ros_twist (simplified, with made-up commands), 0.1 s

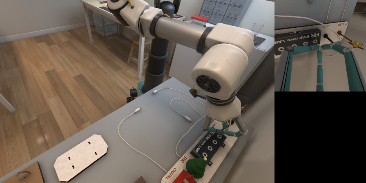R 685 8 75, 6 52 -85, 2 85 52, 6, tips 0 -10 197, 8 5 199, -8 3 199. Base. Camera 853 -349 473, -70 17 -70, 19 98 5

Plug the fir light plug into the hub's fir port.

twist: {linear: {x: -0.005, y: -0.002, z: -0.026}, angular: {x: 0.06, y: 0.02, z: -0.04}}
gripper: {position: 0.020}
thumb: {thumb_x: 0.000, thumb_y: 0.000, thumb_z: 0.000}
index: {index_x: 0.000, index_y: 0.000, index_z: 0.000}
middle: {middle_x: 0.000, middle_y: 0.000, middle_z: 0.000}
cmd_vel: {linear: {x: 0.000, y: 0.000}, angular: {z: 0.00}}
